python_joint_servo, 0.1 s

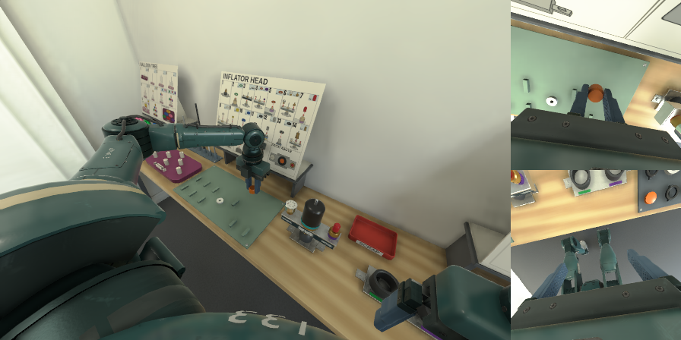R joints 97 34 -72 139 110 -100 108, 243 -99 216, 0 0 -100, 0 -100 0, 110. L joints 86 64 -94 99 87 -83 35, 458 341 68, 0 -1 -100, -1 -100 1, 27. Torso joints 319. Base. Camera 98 53 495, 63 49 -60, 61 -79 0
right.servo_j([1.691, 0.587, -1.257, 2.423, 1.927, -1.740, 1.884])
right.gripper.move(0.110)
left.servo_j([1.499, 1.114, -1.639, 1.728, 1.524, -1.441, 0.612])
left.gripper.move(0.027)
torso.move(0.319)
base.move(0.000, 0.000, 0.000)

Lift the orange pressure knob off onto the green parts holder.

left.servo_j([1.428, 1.105, -1.657, 1.699, 1.481, -1.362, 0.600])
left.gripper.move(0.015)
